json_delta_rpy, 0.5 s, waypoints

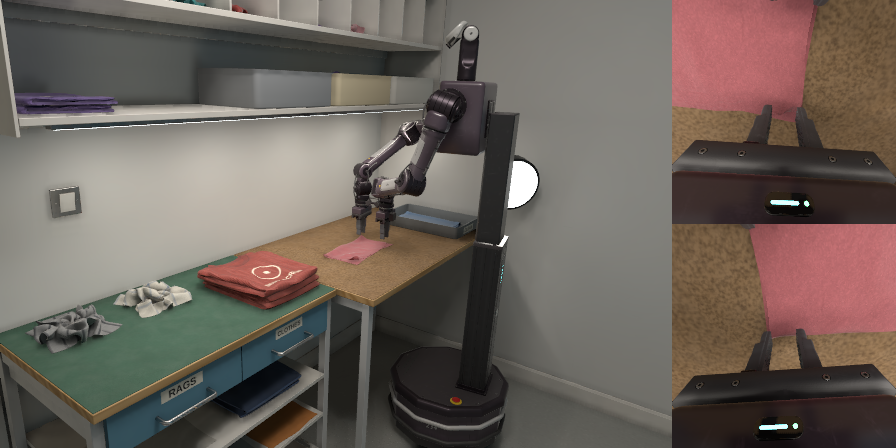R 485 -47 844, 0 0 -100, 9 100 0, 31. L 364 -37 845, 0 0 -100, -9 -100 0, 30. Base. Camera -386 2009 1517, 42 -86 -28, -89 -45 3

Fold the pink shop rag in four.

{"right": {"position": {"x": 0.3, "y": 0.7, "z": -28.3}, "rotation": {"roll": 0.0, "pitch": -0.1, "yaw": 0.0}}, "left": {"position": {"x": -1.1, "y": 0.0, "z": -30.4}, "rotation": {"roll": -0.1, "pitch": 0.0, "yaw": 0.0}}, "base": {"forward": -0.2, "left": 0.3, "turn_left": 0.0}}
